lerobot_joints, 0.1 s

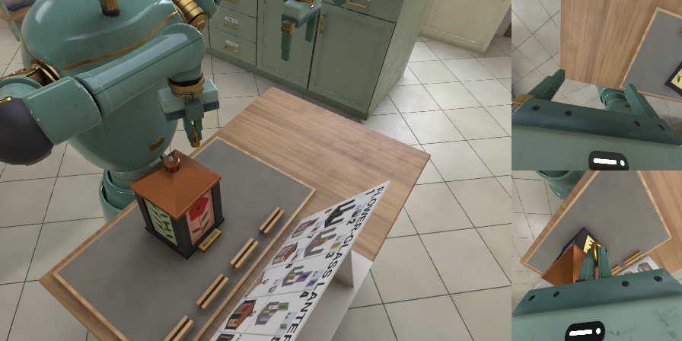R joints 129 27 -91 115 -100 109 -97, 402 -69 214, 0 0 -100, 51 86 0, 7. L joints 163 52 -128 107 163 -115 82, 446 293 284, 0 0 -100, 0 -100 0, 110. Torso joints 226. Base. Camera 837 -471 743, -37 56 -74, 82 57 2
{"right_j1.pos": 129.0, "right_j2.pos": 26.8, "right_j3.pos": -91.3, "right_j4.pos": 114.6, "right_j5.pos": -99.6, "right_j6.pos": 109.0, "right_j7.pos": -97.0, "right_grip.pos": 6, "left_j1.pos": 162.9, "left_j2.pos": 52.2, "left_j3.pos": -127.7, "left_j4.pos": 106.7, "left_j5.pos": 163.4, "left_j6.pos": -115.2, "left_j7.pos": 82.1, "left_grip.pos": 100, "t1.pos": 226.2, "forward.pos": 0.0, "left.pos": 0.0, "turn_left.pos": 0.0}

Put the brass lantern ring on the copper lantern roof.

{"right_j1.pos": 133.2, "right_j2.pos": 32.1, "right_j3.pos": -91.6, "right_j4.pos": 112.4, "right_j5.pos": -98.8, "right_j6.pos": 114.7, "right_j7.pos": -87.6, "right_grip.pos": 0, "left_j1.pos": 162.9, "left_j2.pos": 52.1, "left_j3.pos": -127.8, "left_j4.pos": 106.7, "left_j5.pos": 163.4, "left_j6.pos": -115.2, "left_j7.pos": 82.2, "left_grip.pos": 100, "t1.pos": 226.2, "forward.pos": 0.1, "left.pos": 0.1, "turn_left.pos": 0.0}
